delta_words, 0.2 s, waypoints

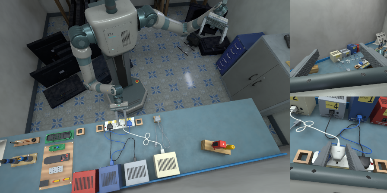R -145 1042 250, 13 61 -78, -99 0 -17, 45. L 421 601 688, -40 7 -91, -91 -11 39, 128. Base. Camera 1150, 3 91 42, 100 -3 0

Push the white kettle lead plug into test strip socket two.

R left 4 down 22 ccw 1 close 10 L right 0 tipaway 0 B500500500
